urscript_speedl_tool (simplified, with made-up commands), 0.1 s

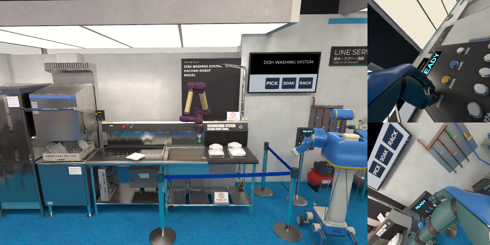R 2004 713 2615, -97 5 24, 24 27 93, 96, tips 15 -12 123, 21 106 124, 4 106 125. L 1674 950 2894, 2 0 100, -42 91 1, 12, tips 15 -31 124, 22 -56 126, 5 -61 125. Base. Camera 2010, 0 24 97, 100 1 0

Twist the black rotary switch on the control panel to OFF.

right: speedl(in_tool([0.000, 0.000, 0.000, 0.00, 0.00, 0.00]), a=5)
right: rq_move(0)
right: set_thumb([0.000, 0.000, 0.000])
right: set_index([0.000, 0.000, 0.000])
right: set_middle([0.000, 0.000, 0.000])
left: speedl(in_tool([0.000, 0.000, 0.000, 0.00, -0.05, -0.85]), a=5)
left: rq_move(255)
left: set_thumb([0.000, 0.000, 0.000])
left: set_index([0.000, 0.000, 0.000])
left: set_middle([0.000, 0.000, 0.000])
set_base([0.000, 0.000, 0.00])
